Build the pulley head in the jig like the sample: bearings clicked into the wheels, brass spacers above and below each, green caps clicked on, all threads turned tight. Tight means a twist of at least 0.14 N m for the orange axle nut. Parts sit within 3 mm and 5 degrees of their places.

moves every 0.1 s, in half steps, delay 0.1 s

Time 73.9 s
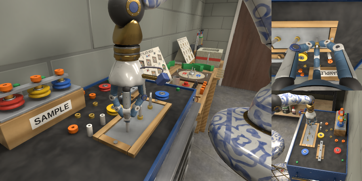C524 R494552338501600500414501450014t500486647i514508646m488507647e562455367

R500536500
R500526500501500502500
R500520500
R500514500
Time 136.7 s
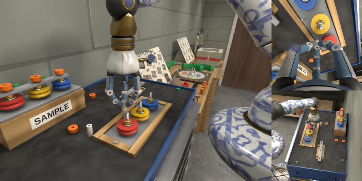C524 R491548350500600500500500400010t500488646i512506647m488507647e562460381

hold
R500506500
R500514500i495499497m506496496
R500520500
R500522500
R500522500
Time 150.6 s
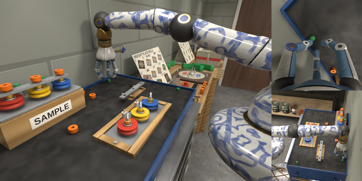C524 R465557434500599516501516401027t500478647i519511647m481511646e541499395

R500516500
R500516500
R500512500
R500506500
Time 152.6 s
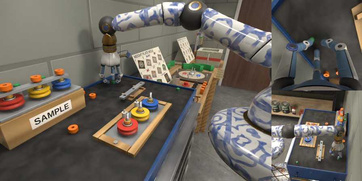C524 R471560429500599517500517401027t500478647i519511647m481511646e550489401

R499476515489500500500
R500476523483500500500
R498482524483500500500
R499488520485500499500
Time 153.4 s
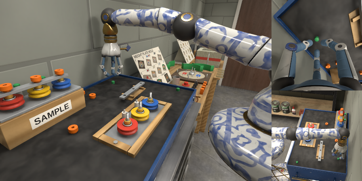C524 R471553434500600501501501400027t500478646i519511647m481511646e544499399

hold
R501508502
R503516503
R503522503
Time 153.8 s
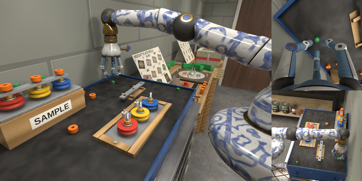C524 R471554434500600501501501400027t500478646i519511647m481511646e544499399

R503522501
R500522500
R500522500
R500520500
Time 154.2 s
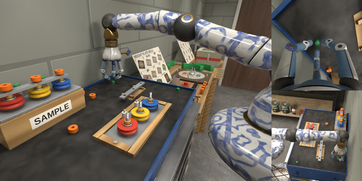C524 R471559435500600501501501400027t500478646i519511647m481511646e546499401

R500518500
R501512502
R501508502
hold
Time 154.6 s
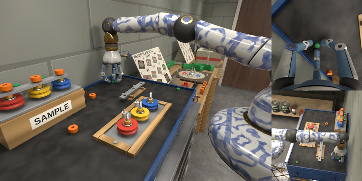C524 R471563435500600501501501400027t500478646i519511647m481511646e546500402

hold
hold
Rt500504500i495498500m504498500
hold
Rt500504500i495497500m504497500
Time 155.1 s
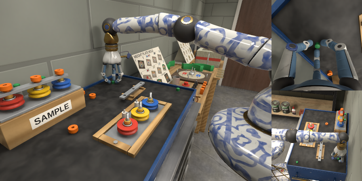C524 R471563435500600501501501400024t500480646i517510647m483510646e546500402

Rt500504500i495497500m504497500
Rt500504500i495497500m504497500
Rt500504500i495497500m504498500
Rt500504500i500500499m500500499
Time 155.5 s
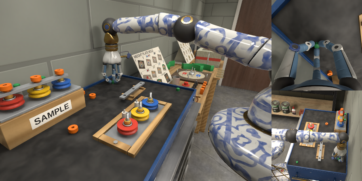C524 R471563435500600501501501400014t500485646i512507647m486507647e546500402

Rt500501499i496498498m503499498
Rt500503498i492496496m508496496
hold
R501496497
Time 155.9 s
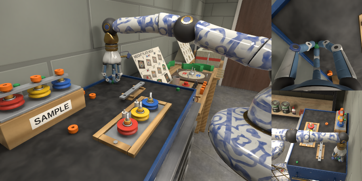C524 R471563435500600501501501400012t500486646i511506647m487507646e546500402

R502488495m506497498
R508480482
R516476462t500504498
R527474436
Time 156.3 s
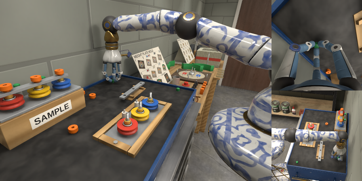C524 R472560432500600501500501400012t500486646i511506647m486507647e548498403

R537474416
R544476400e558424500
R546478395
R546478395497498499500
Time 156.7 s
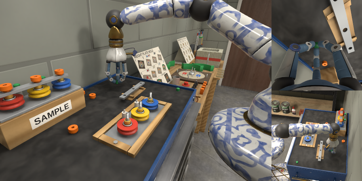C524 R480556415500600502500502400012t500486646i511506647m486507647e559482404

R546478395
R544478396
R542478396
R543478394
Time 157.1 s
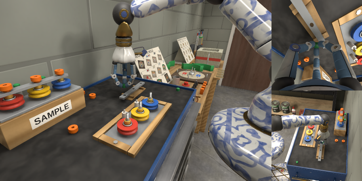C524 R489551393500600501501501400012t500486646i511506647m486507647e567468398

R544478396
R539482406i494498497m507497497e520466469
R531490422
R520498445
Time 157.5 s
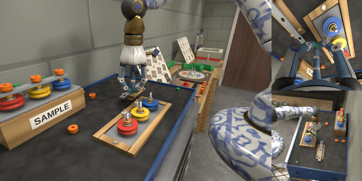C524 R498548373500600501501501400012t500486646i511506647m486507647e573459390

R513502465
R506506483
R502506495
R499504498
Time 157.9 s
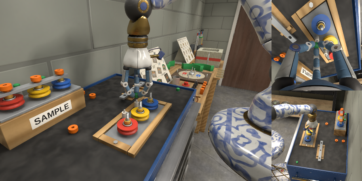C524 R501548366500600501501501400012t500486646i511506647m486507647e574457387

hold
R500500500
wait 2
R500502500
R502504499
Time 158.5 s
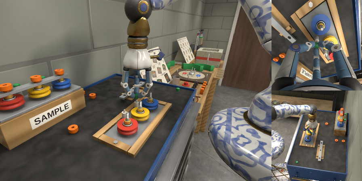C524 R501549366500600501501501400012t500486646i511506647m486507647e573457387

R503508501t500503499i494497497m508498496
R503508501
R502510499
R502510499
